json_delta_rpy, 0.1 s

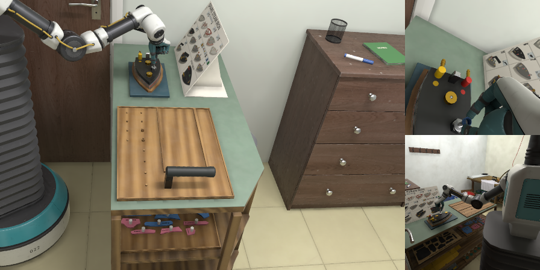R 615 -283 106, 0 1 -100, 79 61 1, 2, tips 15 34 124, 16 58 126, 6 45 64, -10 42 57, -22 42 52. Base. Camera -380 -1543 979, 58 54 -61, 74 -66 13

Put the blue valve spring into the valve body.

{"arm": {"position": {"x": -0.2, "y": -0.1, "z": -2.2}, "grip": 0.00}}
